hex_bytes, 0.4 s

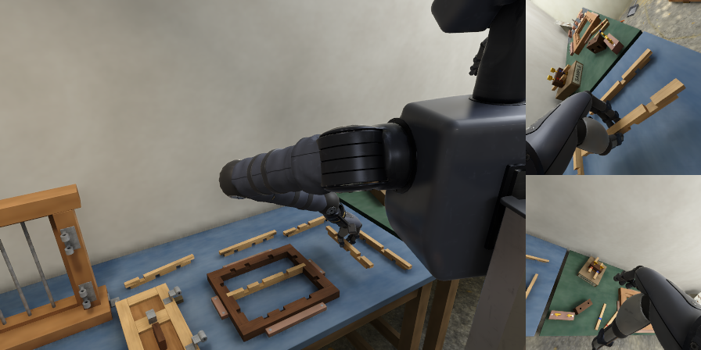R 619 167 995, 0 100 0, -13 0 99, 96, tips 15 -12 123, 21 106 124, 4 106 125, -13 107 122, -28 104 102. L 251 693 961, -9 98 18, -89 0 -46, 11, tips 15 -32 125, 24 -58 126, 6 -59 126, -10 -41 61, -21 -40 55. Base. Camera 1653, -1 41 91, 100 4 0

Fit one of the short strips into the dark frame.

8008008008008008000008008008008008008008008008008008008008008008007F68007CE800800800FFF8158028068008008008008008008008008007FC8017F2800800800
